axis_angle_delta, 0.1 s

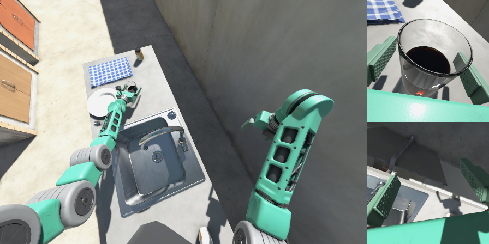R 541 -185 271, 0 0 -100, 0 -100 0, 104. L 571 632 48, 90 30 -32, 32 -95 0, 101. Base. Camera 249 27 804, 32 17 -93, 48 -88 0

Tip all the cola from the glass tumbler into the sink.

right position: 0.0 0.0 0.0; rotation: 0.11 0.99 -0.01 0.1
left position: 0.4 0.2 -0.3; rotation: -0.23 0.94 0.26 0.2; gripper: 9.3
base: 0.0 0.0 0.0
